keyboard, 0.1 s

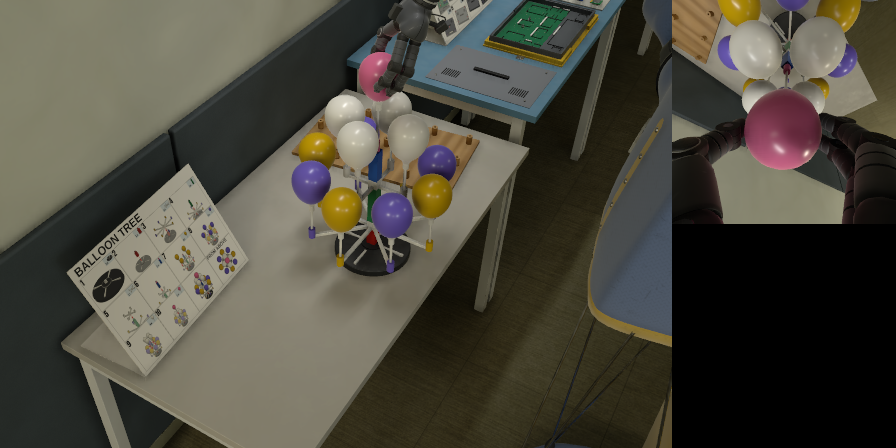R 92 864 1456, -45 89 -6, 19 3 -98, 86, tips 0 -57 176, 15 51 178, -15 51 178. Base. Camera 2138, 0 67 74, 100 1 0

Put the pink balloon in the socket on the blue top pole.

> a1 f2 x15
